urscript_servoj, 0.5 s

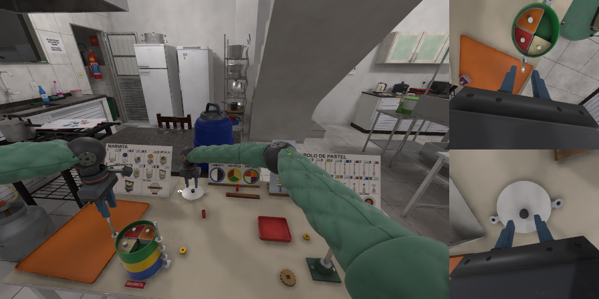R joints 85 13 -105 59 -86 73 64, 972 -5 62, 0 0 -100, -31 -95 0, 42. L joints 108 59 -108 125 95 -83 146, 632 261 282, 0 1 -100, -99 14 0, 32. Torso joints 701. Base. Camera 154 -17 710, 87 -20 -46, -22 -98 0
servoj([1.4896, 0.2220, -1.8391, 1.0263, -1.4948, 1.2806, 1.1200]) # right
rq_move(159) # right
servoj([1.8913, 1.0246, -1.8921, 2.1759, 1.6665, -1.4442, 2.5452]) # left
rq_move(181) # left
set_torso([0.701])
set_base([0.000, 0.000, 0.0000])

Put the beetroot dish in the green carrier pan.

servoj([1.4898, 0.2235, -1.8393, 1.0290, -1.4954, 1.2796, 1.1214]) # right
servoj([1.8546, 1.0065, -1.8951, 1.9066, 1.6280, -1.4511, 1.8676]) # left
set_base([0.000, 0.000, 0.0003])
